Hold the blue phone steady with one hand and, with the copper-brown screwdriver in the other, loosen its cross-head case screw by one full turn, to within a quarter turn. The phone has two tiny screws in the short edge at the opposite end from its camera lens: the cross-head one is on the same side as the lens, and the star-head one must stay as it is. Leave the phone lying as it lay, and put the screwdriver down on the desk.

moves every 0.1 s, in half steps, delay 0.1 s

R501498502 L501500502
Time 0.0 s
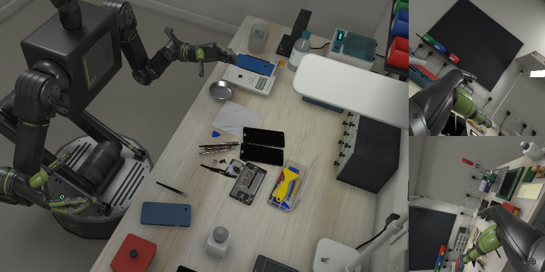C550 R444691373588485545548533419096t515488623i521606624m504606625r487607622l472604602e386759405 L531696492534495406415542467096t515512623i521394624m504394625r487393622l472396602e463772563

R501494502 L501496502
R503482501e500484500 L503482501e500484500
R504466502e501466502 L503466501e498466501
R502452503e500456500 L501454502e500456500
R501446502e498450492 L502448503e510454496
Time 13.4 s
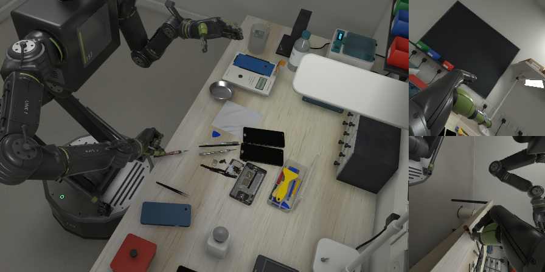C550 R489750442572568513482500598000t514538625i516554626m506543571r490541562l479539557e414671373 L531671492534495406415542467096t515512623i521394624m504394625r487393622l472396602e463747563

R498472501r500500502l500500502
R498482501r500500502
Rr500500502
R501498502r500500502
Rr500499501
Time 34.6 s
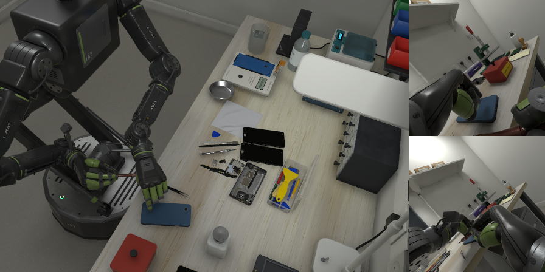C550 R454741409599500489490475404000t519546621i521560627m504553624r491540566l478539559e375711387 L485743386521580443472560575000t522456580i517452624m506457574r490460566l478461560e488717507

R474506469534508502500 L501502502
R477506470534508502500 L501502502
R478506471534508502500 L499502503
R479506473536508501500 L499504503
R483508475536508501500
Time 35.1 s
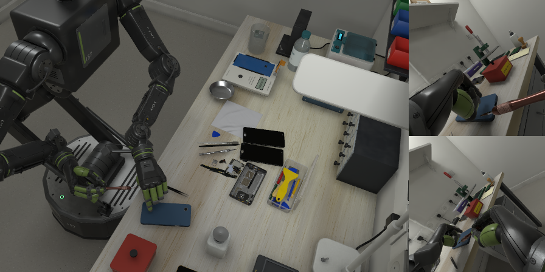C550 R448743401598507484483505401000t519546621i521560627m504553624r491540566l478539559e372702384 L485744387521580443472560575000t522456580i517452624m506457574r490460566l478461560e487718508

R484508477534508502500 L501502502
R485508479534506502500 L498502501
R488508481536506501500 L498504501
R491508485536508501500 L499504503
R493508485536508501500 L501502502
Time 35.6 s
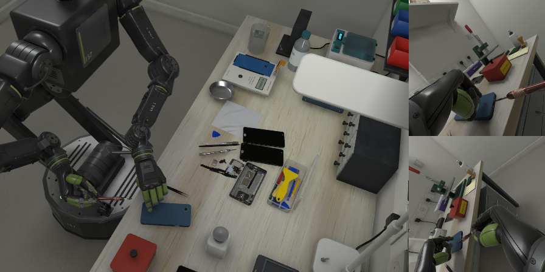C550 R444747394597515480476540412000t519546621i521560627m504553624r491540566l478539559e371688379 L485746386521580443472560575000t522456580i517452624m506457574r490460566l478461560e486719508

R494506487535506500500 L501502502
R495506489535506500500 L501502502
R498508492535506500500 L499502503
R499508494537506499500 L499502503
R502506496538506500500 L501502502
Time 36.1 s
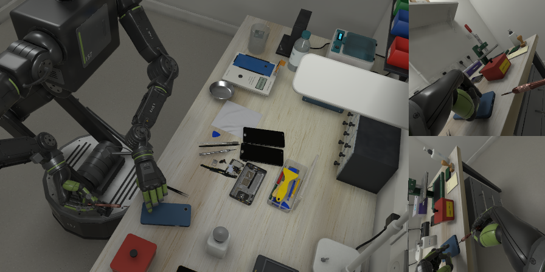C550 R442750390596521481471567432000t519546621i521560627m504553624r491540566l478539559e371674377 L485747386521580443472560575000t522456580i517452624m506457574r490460566l478461560e486719508

R503504498535506500500 L501502502
R504504500535504500500 L499502503
R504506500534504498500 L499504503
R509506499525504499500
R512506500516502499500 L501500502
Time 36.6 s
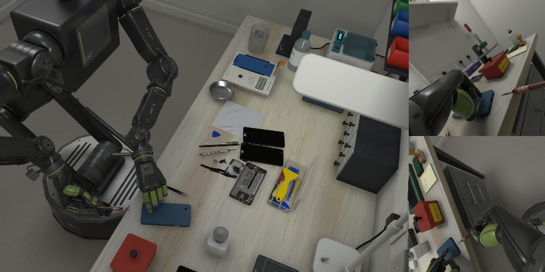C550 R444752390595526483469585457000t519546621i521560627m504553624r491540566l478539559e372664377 L485748387521580443472560575000t522456580i517452624m506457574r490460566l478461560e485720508

R510504501
hold
R501498502500500500500
hold
L499500503
L506504506
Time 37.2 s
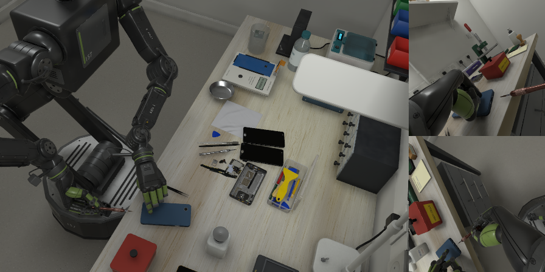C550 R445753389595527484469586460000t519546621i521560627m504553624r491540566l478539559e372664377 L485749386521580443472560575000t522456580i517452624m506457574r490460566l478461560e485720508

L512510509
L510512505
L504512502
L499512503i500499500
L499516503
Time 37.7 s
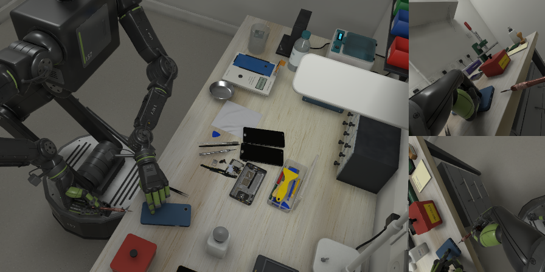C550 R445753389595527484469586460000t519546621i521560627m504553624r491540566l478539559e372664377 L487751387521579443472561575000t522456580i517451625m506457574r490460566l478461560e485721509

L501520502i500499501
L503524501503500501500i501503499
L504526500i501505499
L504528500i501507498
L504530500
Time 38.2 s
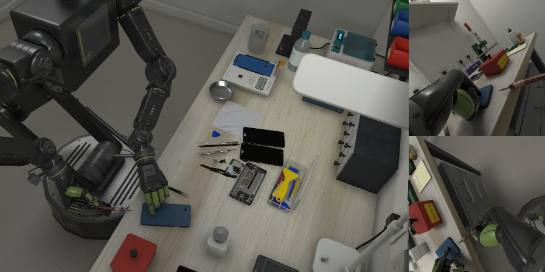C550 R445753390595527484469586460000t519546621i521560627m504553624r491540566l478539559e372664377 L486751388521579442473562574000t522456580i517447626m506457574r490460566l478461560e484722509

Li501508497
L506532501i501506498
Li502509497
Li502512496
L506532499i502513496
hold
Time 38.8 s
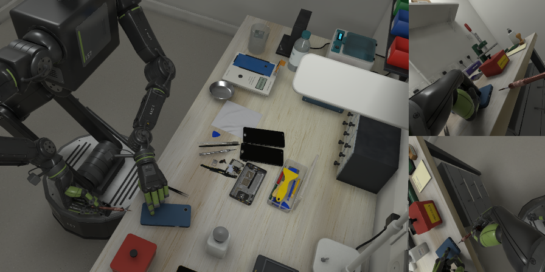C550 R445753390595527484469586460000t519546621i521560627m504553624r491540566l478539559e372664377 L486752388521578442473562574000t522456580i516447626m506457574r490460566l478461560e483723509

hold
L506534501i502512496
Li502512495
Li502513495
hold
Li502513496
hold
R504500500 Li503515494
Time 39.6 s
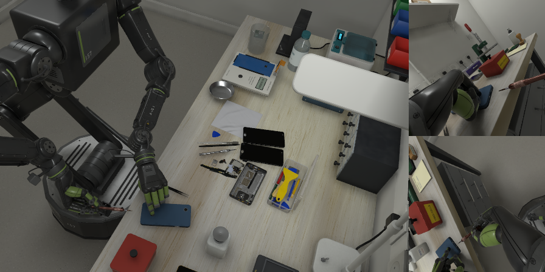C550 R445753390595527484469586460000t519546621i521560627m504553624r491540566l478539559e372664377 L486752387521578441473562574000t522456580i516448626m506457574r490460566l478461560e483722509

R514502503496500500500 Li503515494
R522504505492500498500
R522504505493500500500
R518504503494500501500
R515502502
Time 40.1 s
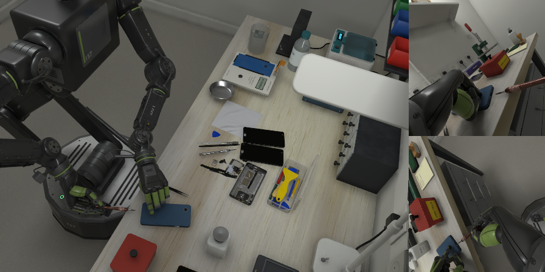C550 R448753391595526483469584456000t519546621i521560627m504553624r491540566l478539559e372671377 L487751387521578442473562574000t522456580i518451625m506457574r490460566l478461560e483722509

R513502502
R507500500499500498500
hold
Li501513495
hold
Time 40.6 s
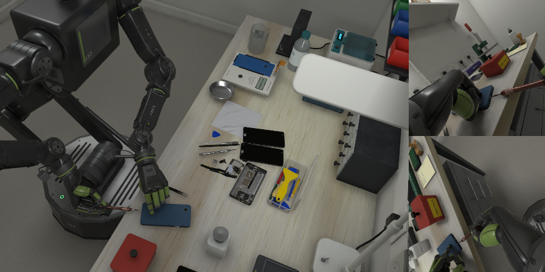C550 R450754391595525482470584455000t519546621i521560627m504553624r491540566l478539559e372673377 L487751387521578442473562574000t522456580i518451625m506457574r490460566l478461560e483722509

hold
Li503514494
R506500499 Li503515494
Li503517493
hold
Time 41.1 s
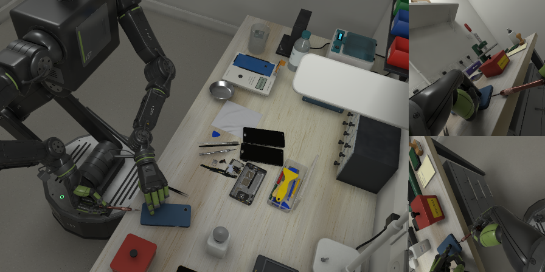C550 R450754391595525482470584455000t519546621i521560627m504553624r491540566l478539559e372673377 L486751387521578442473562574000t522456580i517449625m506457574r490460566l478461560e483722509

R503502498 Li504518492
Li503517493
Li504518492
R503498501501498502500
R504496500500498504500 Li504519492
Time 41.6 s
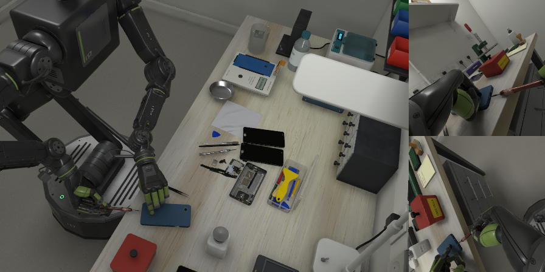C550 R450754391595525483470584455000t519546621i521560627m504553624r491540566l478539559e372673377 L486751387521578441473562574000t522456580i517450625m506457574r490460566l478461560e483722509

R504494500500498507500
R503494498501498506500 Li504520491
Li504519492
hold
R504500500
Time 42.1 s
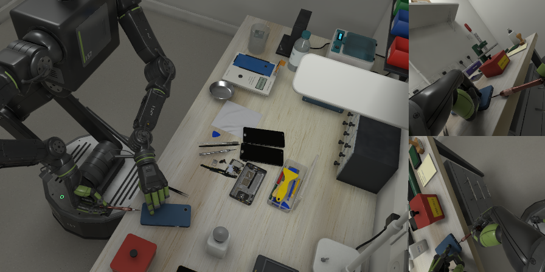C550 R450753391595529484467583455000t519546621i521560627m504553624r491540566l478539559e372671377 L486751387521578442473562574000t522456580i517451625m506457574r490460566l478461560e483722509

Li504519491
hold
R503500501491500501500 Li504518492
R503500501478498502500 Li504520491
R501500502473498502500
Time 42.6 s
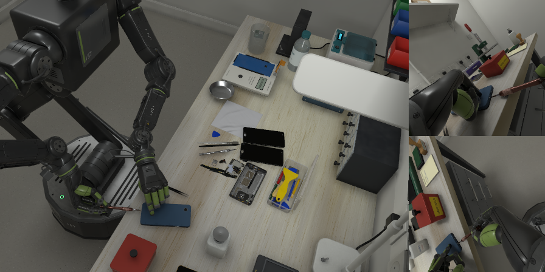C550 R451753391595528483467579448000t519546621i521560627m504553624r491540566l478539559e372674377 L486751387521578441473562574000t522456580i517451625m506457574r490460566l478461560e483722509

R501500502475500501500
R503502501481500500500 Li504519491
hold
hold
Li505520490
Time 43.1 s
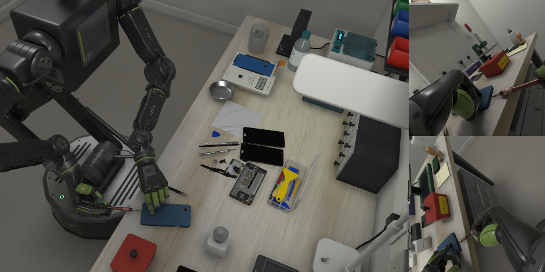C550 R451753391595525480468571438000t519546621i521560627m504553624r491540566l478539559e372681377 L486751387521578441473562574000t522456580i517450625m506457574r490460566l478461560e483722509

Li505521490
R504500500
R507500500
R509500499 Li505522490
R509500499
R509498499 Li505522489
R512498500 Li505521490
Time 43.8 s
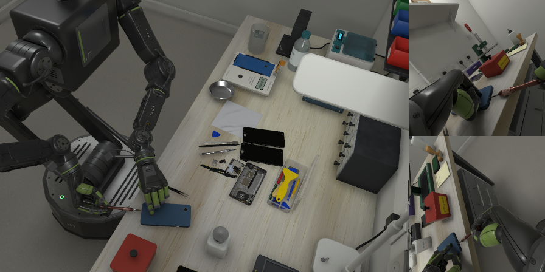C550 R451753391595525479467571438000t519546620i521560627m504552623r491540566l478539559e372682377 L486751387521578441473562574000t522456580i517452625m506457574r490460566l478461560e483722509

hold
Li505522489
hold
hold
hold
